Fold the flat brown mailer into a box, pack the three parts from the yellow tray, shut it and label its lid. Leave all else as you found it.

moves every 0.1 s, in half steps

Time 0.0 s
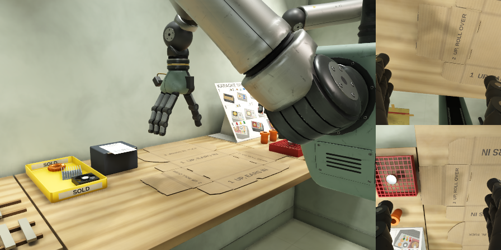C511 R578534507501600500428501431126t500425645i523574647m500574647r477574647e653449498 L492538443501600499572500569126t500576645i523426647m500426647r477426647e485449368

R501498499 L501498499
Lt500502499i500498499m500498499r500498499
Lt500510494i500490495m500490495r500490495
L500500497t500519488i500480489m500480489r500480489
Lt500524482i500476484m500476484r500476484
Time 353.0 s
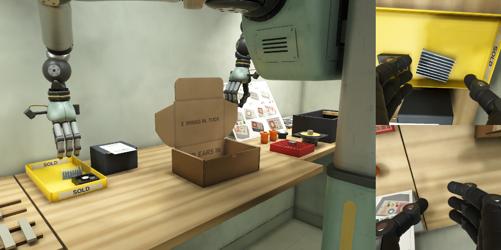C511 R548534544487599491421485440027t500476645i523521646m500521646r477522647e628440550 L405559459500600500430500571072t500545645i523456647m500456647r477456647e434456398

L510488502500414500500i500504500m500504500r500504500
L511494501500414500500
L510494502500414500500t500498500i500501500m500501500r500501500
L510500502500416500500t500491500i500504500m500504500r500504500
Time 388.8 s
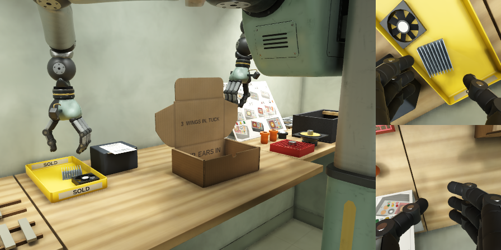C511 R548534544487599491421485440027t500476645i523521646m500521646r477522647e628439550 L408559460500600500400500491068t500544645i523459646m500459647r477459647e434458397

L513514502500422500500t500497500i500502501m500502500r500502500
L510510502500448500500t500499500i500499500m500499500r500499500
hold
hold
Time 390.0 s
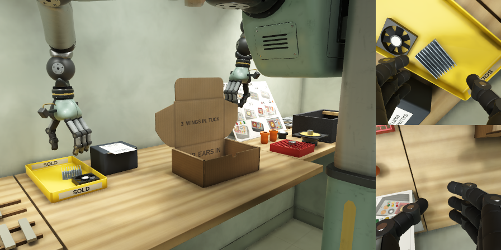C511 R548534544487599491421485440027t500476645i523521646m500521646r477522647e628439550 L407558460500600500408500540080t500550645i523452647m500452647r477452647e434456398

L490504495501584501500
L489510494499584501500
L490512495499578501500
L496508496500550500500
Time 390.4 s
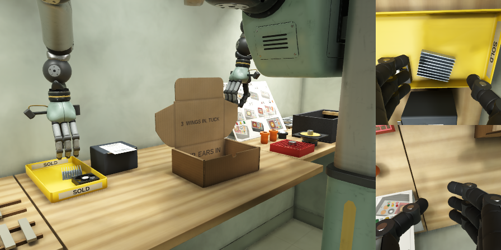C511 R548534544487599491421485440027t500476645i523521646m500521646r477522647e628439550 L404560459500600500448500585080t500550645i523452647m500452647r477452647e434455399

L500502497
hold
hold
L504492499500466500500t500495500i500504500m500503500r500503500
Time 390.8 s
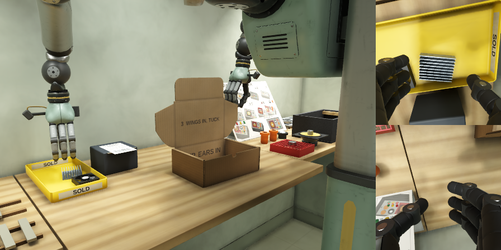C511 R548534544487599491421485440027t500476645i523521646m500521646r477522647e628439550 L404561459501600500455500589080t500550645i523452647m500452647r477452647e434455399

L507486502500432500500t500494500i500505500m500505500r500505500e500500503
L510486502500418500500i500505500
L510488502500418500500t500498500i500501500m500501500r500501500
L510494499500416500500t500488499i500506500m500506500r500506500
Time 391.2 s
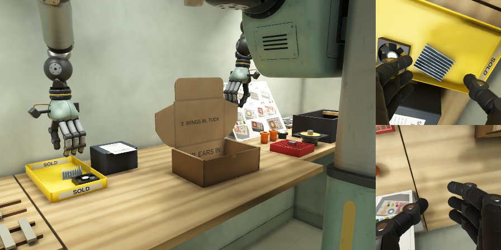C511 R548534544487599491421485440027t500476645i523521646m500521646r477522647e628440550 L405558460500600500414500552071t500545645i523456647m500456647r477456647e434456398

L508496500500418500500t500501500i500501500m500501500r500502500
L510500502500420500500t500497500i500503500m500503500r500503500
L511502503501418499500t500504500i500499500m500499500r500499500
L513510502501418499500
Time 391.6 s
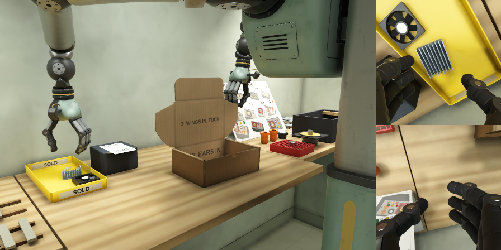C511 R548534544487599491421485440027t500476645i523521646m500521646r477522647e628440550 L407559460500600500400500493066t500542645i523459647m500459647r477459647e434459397

L511514501500422500500e503514506
L508510500500452500500i500499500
hold
L501498499500498500500
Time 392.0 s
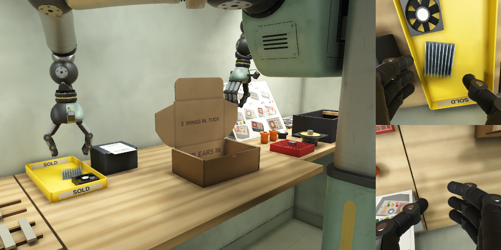C511 R548534544487599491421485440027t500476645i523521646m500521646r477522647e628439550 L409561461500600500410500457068t500544645i523458647m500458647r477458647e434461397

hold
L501496499500506500500t500502500i500498500m500498500r500498500
L500492497500534500500t500505500i500495500m500494500r500494500
L496488496500566500500t500506500i500494500m500494500r500494500
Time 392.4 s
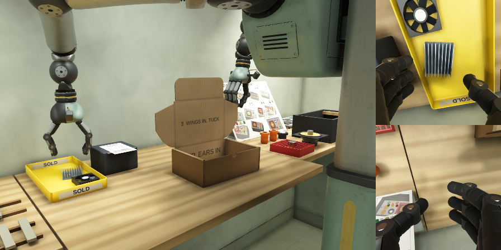C511 R548534544487599491421485440027t500476645i523521646m500521646r477522647e628439550 L408560461500600500406500466072t500545645i523456647m500456647r477456647e434460397

L493486495500582500500
L494488497501584501500
L496492496500584503500
L494494497499582501500e499482514
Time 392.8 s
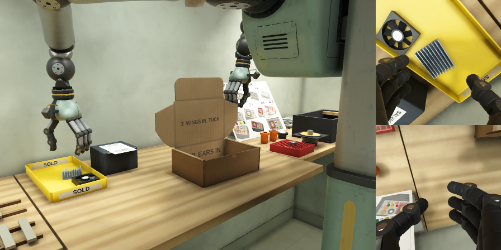C511 R548534544487599491421485440027t500476645i523521646m500521646r477522647e628439550 L407558460500600500404500527080t500550645i523452647m500452647r477452647e434458397

L493498495500584500500
L492502497500584500500
L492510494499584501500
L490514495499580501500
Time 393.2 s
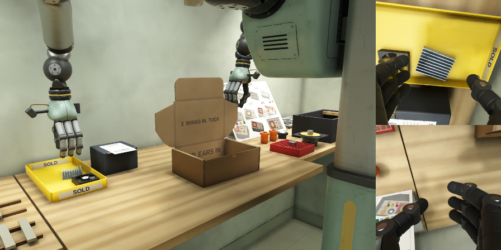C511 R548534544487599491421485440027t500476645i523521646m500521646r477522647e628440550 L405559460500600500432500573080t500550645i523452647m500452647r477452647e434455399

L496510496500550500500
hold
L501498499501502501500
hold
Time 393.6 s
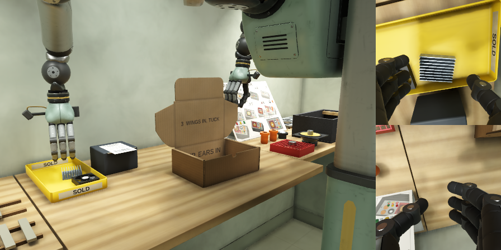C511 R548534544487599491421485440027t500476645i523521646m500521646r477522647e628440550 L404561459500600500457500590080t500550645i523452647m500452647r477452647e434455399

L503498497500500500500
L503496497500494500500t500497500i500502500m500502500r500501500
L506492500500466500500t500496500i500501500m500501500
L507488502500434500500t500490500i500505500m500504500r500504500
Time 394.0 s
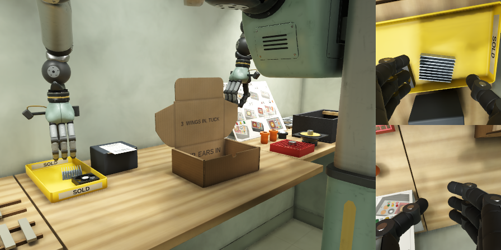C511 R548534544487599491421485440027t500476645i523521646m500521646r477522647e628440550 L404560459500600500448500585078t500548645i523453647m500453647r477452647e434455399

L510488502501418499500t500499500i500502500m500502500r500502500e501502501
L510488502501416499500t500495500i500504500m500504500r500503500e501506501
L510490502500416500500t500503500i500499500m500501500r500501500e503510503
L508496500500416500500i500499500
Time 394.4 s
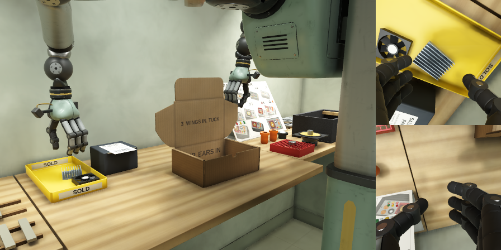C511 R548534544487599491421485440027t500476645i523521646m500521646r477522647e628440550 L405558460500600500411500546071t500544645i523456647m500456647r477455647e434456397

L511500503500418500500i500499500m500499500
L511504503500416500500
L514510503501414499500
L513514502501422499500
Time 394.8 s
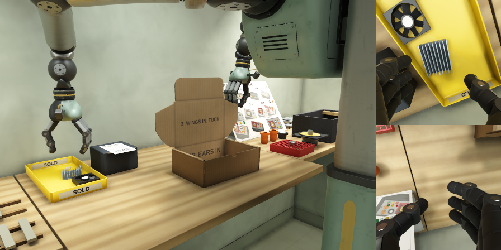C511 R548534544487599491421485440027t500476645i523521646m500521646r477522647e628440550 L408559461500600500402500478074t500546645i523455647m500455647r477455647e434460397

L508510500500450500500
hold
L501498499500498500500
hold
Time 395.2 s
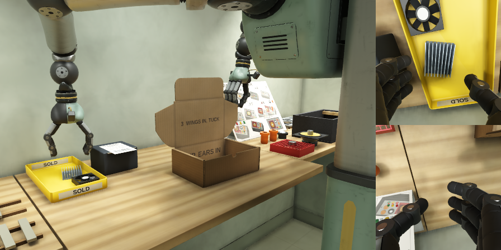C511 R548534544487599491421485440027t500476645i523521646m500521646r477522647e628440550 L409561461500600500410500457074t500547645i523455647m500455647r477455647e434462397

L501496499500506500500t500502500i500498500m500498500r500498500
L499492499500536500500t500504500i500497500m500496500r500496500
L497486497500566500500i500497500e498482510
L496486496500580500500e500478508
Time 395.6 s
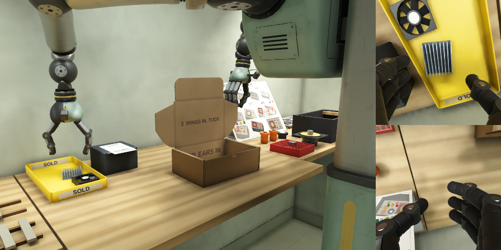C511 R548534544487599491421485440027t500476645i523521646m500521646r477522647e628439550 L408560461500600500402500480079t500549645i523453647m500453647r477452647e434460397

L496488496500584500500e500484508
L493492495501584501500e500484506
L493494495501584501500e501486507
Re494500500 L493500495499584501500e501490513
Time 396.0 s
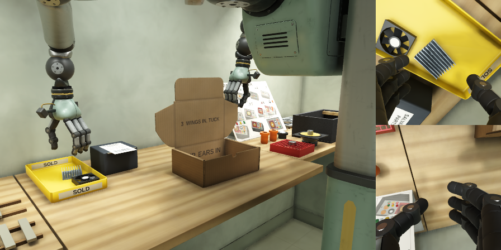C511 R548534544487599491421485440027t500476645i523521646m500521646r477522647e627438551 L406558460500600501409500542081t500550645i523452647m500452647r477452647e434456397

L493506495499584501500
L492510494499584501500
L490508495500578500500
L496508493500548500500
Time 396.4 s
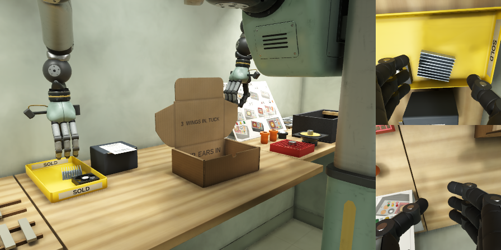C511 R548534544487599491421485440027t500476645i523521646m500521646r477522647e628439550 L404560459500600500450500587081t500550645i523452647m500452647r477452647e434455399

L500502497
hold
L501498499500500500500
hold
hold
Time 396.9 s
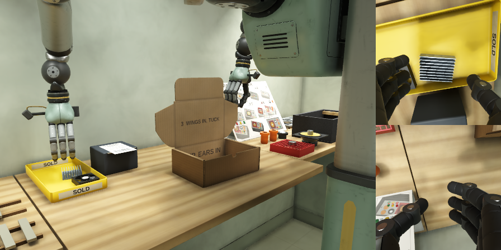C511 R548534544487599491421485440027t500476645i523521646m500521646r477522647e628439550 L404561459501600500457500590081t500550645i523452647m500452647r477452647e434455399

L506492500500464500500t500497500i500502500m500502500r500501500
L508488500500430500500t500494500i500505500m500505500r500505500
L511486501500416500500
L510488502500416500500i500504500m500504500r500505500
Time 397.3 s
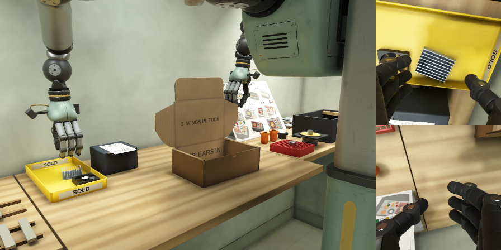C511 R548534544487599491421485440027t500476645i523521646m500521646r477522647e628439550 L405559459500600500424500566073t500546645i523456647m500455647r477455647e434456398

Re494500500 L510492502500416500500t500502500i500501500m500501500r500500499e500506503
L510496502500414500500t500495500i500504500m500504500r500503500e500506506
L510498502500414500500t500502500i500501500m500501500r500501500
L511504503501416499500t500500499
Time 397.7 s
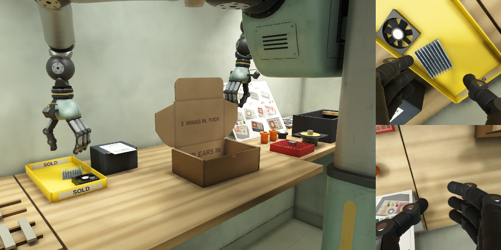C511 R548534544487599491421485440027t500476645i523521646m500521646r477522647e628439550 L406558460500600500401500515069t500545645i523458647m500458647r477457646e434458397

L513512502501416499500t500500499
L511512501500422500500t500499500
L508508500500450500500
hold
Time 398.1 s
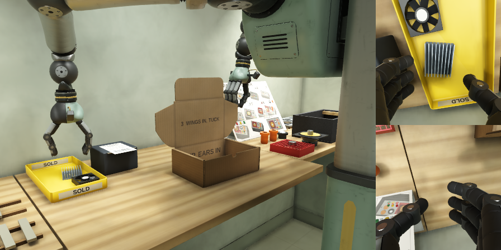C511 R548534544487599491421485440027t500476645i523521646m500521646r477522647e628439550 L409561461500600500410500457069t500544645i523458647m500458647r477457647e434462397

hold
hold
L499492499500534500500t500503500i500496500m500496500r500497500
L496486496500570500500t500506500i500493500m500494500r500494500
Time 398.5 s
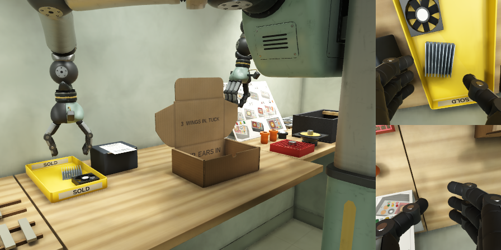C511 R548534544487599491421485440027t500476645i523521646m500521646r477522647e628439550 L409561461500600500409500458069t500544645i523458647m500458647r477457647e434461397

L493486495501584501500i500494500e497478506
L495490494500582503500
L496492496499584501500
L496494496500582500500
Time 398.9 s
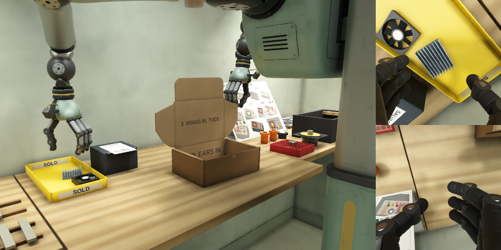C511 R548534544487599491421485440027t500476645i523521646m500521646r477522647e628439550 L407558460500600500403500526080t500550645i523452647m500452647r477452647e434457397

L493498495500584500500
L492504494499584501500
L492510494499584501500
L492512497500576500500e501490518
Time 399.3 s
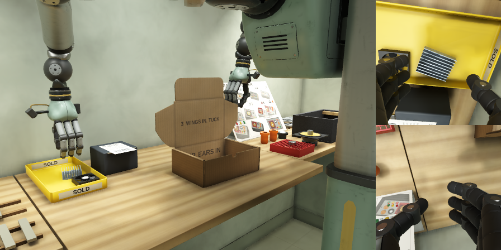C511 R548534544487599491421485440027t500476645i523521646m500521646r477522647e628439550 L405559459500600500437500577080t500550645i523452647m500452647r477452647e434456398

L496508498500550500500e501494516
hold
hold
hold
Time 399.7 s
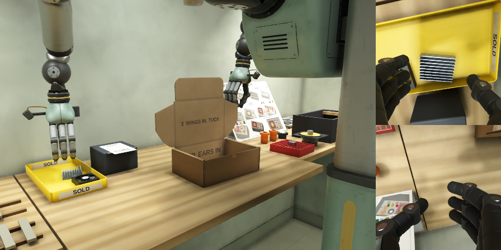C511 R548534544487599491421485440027t500476645i523521646m500521646r477522647e628439550 L404561459500600500456500590080t500550645i523452647m500452647r477452647e434455399

L504492499501464501500t500497500i500502500m500502500r500502500
L508488500500430500500t500496500i500501500m500501500r500501500
L510488502501420499500t500490500i500505500m500504500r500505500
L510488502501418499500t500499500i500502500m500502500r500502500
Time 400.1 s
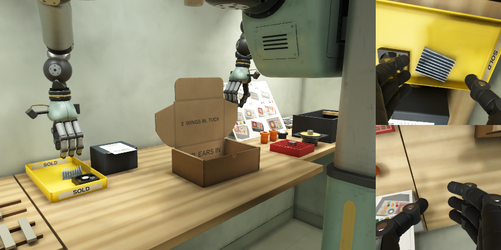C511 R548534544487599491421485440027t500476645i523521646m500521646r477522647e628439550 L405559459500600500429500570077t500547645i523453647m500453647r477453647e434456398

L510492502500416500500t500495500i500504500m500504500r500504500
L510496502500416500500t500503500i500501500m500501500r500501500
L510498502500418500500i500499500r500499500e498508507
L513504502500418500500i500499500m500499500r500499500e500508508
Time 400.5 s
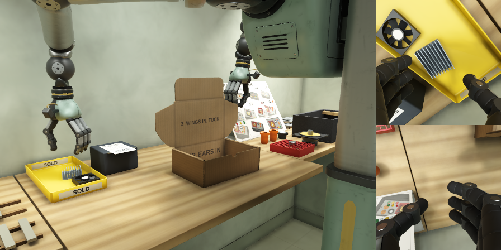C511 R548534544487599491421485440027t500476645i523521646m500521646r477522647e628439550 L407558460500600500400500508072t500545645i523456647m500456647r477456647e434458397

L513508505500416500500
L513514502501422499500
L508510500501452499500
hold
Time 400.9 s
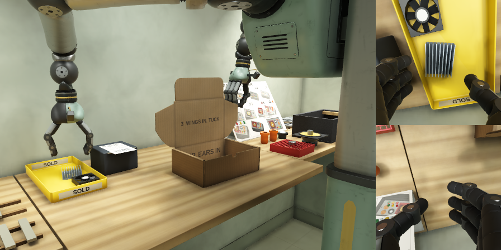C511 R548534544487599491421484440027t500476645i523521646m500521646r477522647e628439550 L409561461500600500409500459073t500546645i523455647m500455647r477455647e434461397

hold
hold
L500492497500534500500t500504500i500496500m500496500r500496500
L496486496499568501500
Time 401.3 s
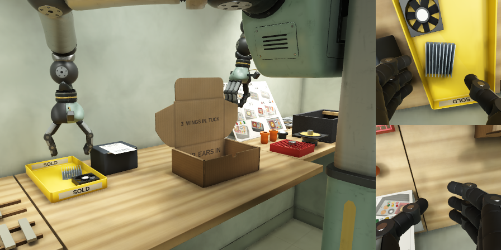C511 R548534544487599491421485440027t500476645i523521646m500521646r477522647e628439550 L409560461500600500406500466075t500547645i523455647m500455647r477455647e434461397

L493486495500582503500t500503500i500497500r500497500
L493488495500584500500
L494492497500584500500e499480511
L494496497500582500500
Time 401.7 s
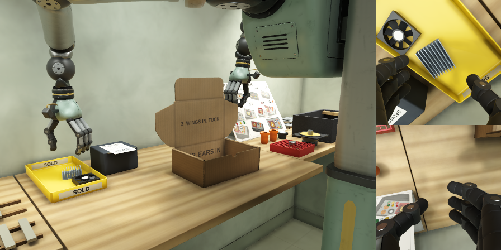C511 R548534544487599491421485440027t500476645i523521646m500521646r477522647e628439550 L407558460500600500404500527080t500550645i523452647m500452647r477452647e434457397

L493498495499582501500
L492502494499584501500
L492510494500582500500
L490514495500578500500
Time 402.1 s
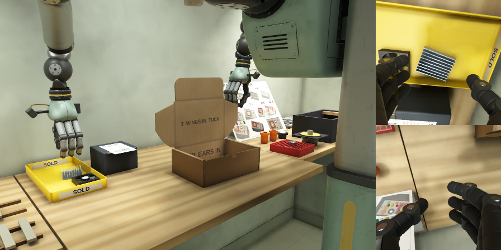C511 R548534544487599491421485440027t500476645i523521646m500521646r477522647e628439550 L405559459500600500437500578080t500550645i523452647m500452647r477452647e434455399

L494508497501548501500
L499500499501516501500
hold
L503498497
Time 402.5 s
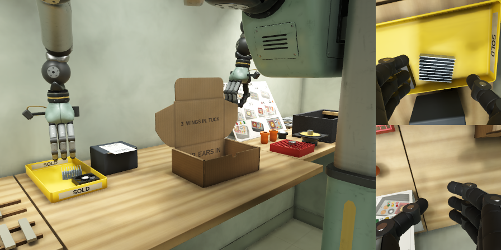C511 R548534544487599491421485440027t500476645i523521646m500521646r477522647e628439550 L404561459500600500455500589080t500550645i523452647m500452647r477452647e434455399

L503498497500494500500t500497500i500502500m500502500r500502500
L506494500500466500500t500494500i500505500m500505500r500505500
L508488500500434500500
L510486502500418500500t500497500i500505500m500505500r500505500
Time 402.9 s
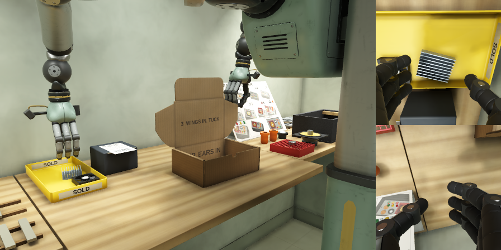C511 R548534544487599491421485440027t500476645i523521646m500521646r477522647e628439550 L405560459500600500435500576073t500546645i523455647m500455647r477455647e434456398

L510488502501416499500t500498500i500504500m500504500r500504500e500506500
L511492501501416499500e499502501
L510494502500416500500t500497500m500502500e501510504
L510500502500416500500t500495500i500503500m500503500r500503500e500514506
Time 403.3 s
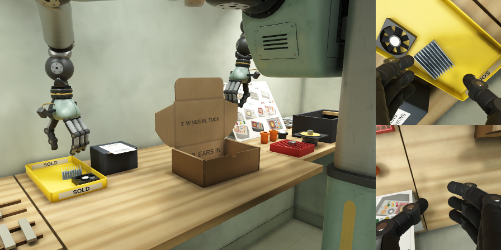C511 R548534544487599491421484440027t500476645i523521646m500521646r477522647e628439550 L406558460500600500403500523068t500544645i523459647m500459647r477459647e434457397

L513504502500416500500t500499500i500501500m500501500r500501500
L513510502500416500500t500499500
L511514503501420499500
L508510500501450499500
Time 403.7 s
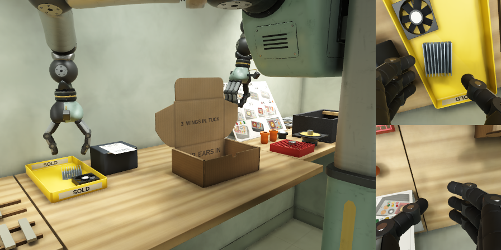C511 R548534544487599491421485440027t500476645i523521646m500521646r477522647e628439550 L408560461500600500407500462064t500542645i523460647m500460647r477460647e434461397

hold
L501498499500498500500
hold
L501496499500506500500t500502500i500498500m500498500r500498500
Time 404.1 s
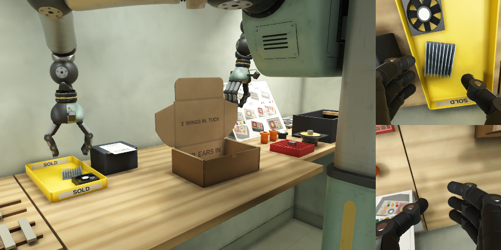C511 R548534544487599491421485440027t500476645i523521646m500521646r477522647e628439550 L409561461500600500411500455064t500542645i523460647m500460647r477460647e434462397

L500492497500536500500t500505500i500494500m500495500r500494500
L497486497500566500500t500508500i500492500m500492500r500492500
L494486497500582503500
L493488495500584503500
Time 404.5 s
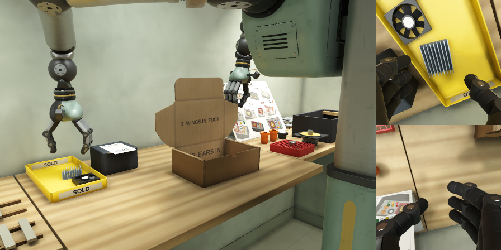C511 R548534544487599491421485440027t500476645i523521646m500521646r477522647e628439550 L408559461500600500400500495077t500548645i523453647m500453647r477453647e434460397

Re494500500 L495492494500584500500e501480510
L496494496500586500500
L493498495499586501500
L490504495499586501500
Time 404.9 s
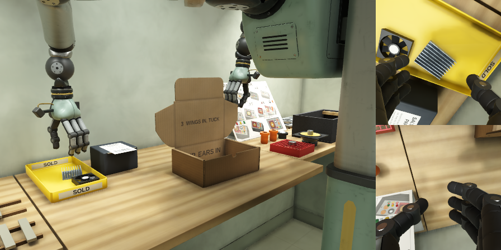C511 R548534544487599491421485440027t500476645i523521646m500521646r477522647e628439550 L406558460500600500412500548080t500550645i523452647m500452647r477452647e434456397

L490510495500586500500
L490512495500580500500
L496508496500550500500
L500502497
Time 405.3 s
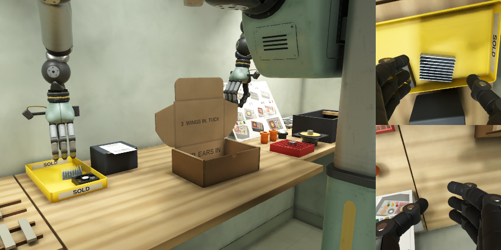C511 R548534544487599491421485440027t500476645i523521646m500521646r477522647e628439550 L404561459501600500456500590080t500550645i523452647m500452647r477452647e434455399

hold
hold
L506492500501466501500t500497500i500503500m500503500r500503500
L510488502500430500500t500494500
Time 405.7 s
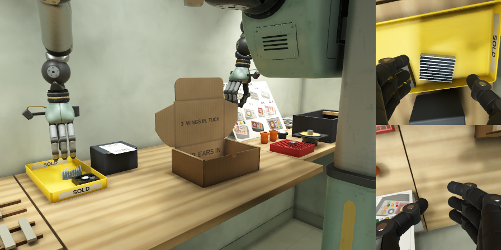C511 R548534544487599491421485440027t500476645i523521646m500521646r477522647e628439550 L404561459500600500454500589080t500550645i523452647m500452647r477452647e434455398

L510486502500416500500t500498500i500501500m500501500r500501500e500504503
L510488502500416500500t500497500i500502500m500502500r500502500
L510492502500416500500t500491499i500505500m500505500r500505500
L511496501501418499500t500501500i500501500m500501500r500501500
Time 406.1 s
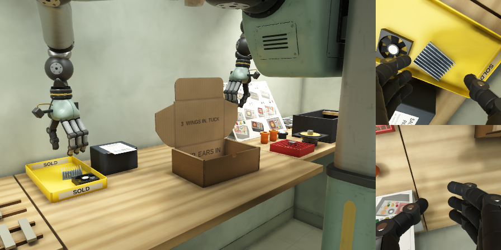C511 R548534544487599491421484440027t500476645i523521646m500521646r477522647e628438550 L406558460500600500411500546074t500546645i523455647m500455647r477455647e434457397

L511498503501416499500t500502500
L513504502500416500500
L511510503500416500500
L513514502500422500500
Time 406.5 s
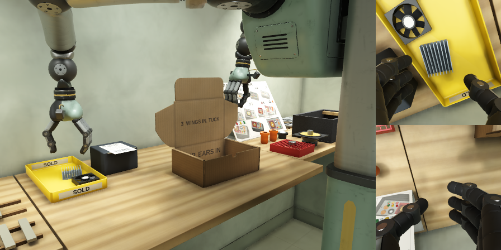C511 R548534544487599491421485440027t500476645i523521646m500521646r477522647e628438550 L408559461500600500403500478073t500546645i523456647m500456647r477456647e434461396

L510508502500450500500e501504510
L506502500e503500506
Le500500508
hold
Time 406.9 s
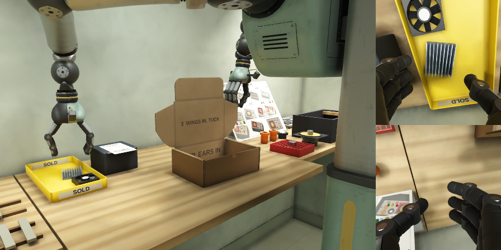C511 R548534544487599491421485440027t500476645i523521646m500521646r477522647e628438550 L409561461500600500410500457073t500546645i523456647m500456647r477456647e434461397

hold
L497492497500536500500t500502500i500498500m500498500r500498500
L496486496500570500500t500504500i500496500m500496500r500496500
L495486494500582500500
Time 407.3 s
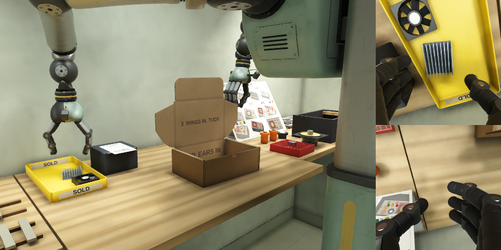C511 R548534544487599491421485440027t500476645i523521646m500521646r477522647e628439550 L408560461500600500402500481076t500547645i523454647m500454647r477454647e434460397

L495488494500584500500
L495492494500584500500
L493494495501584501500e501482507
Re496502501 L493500495500584503500
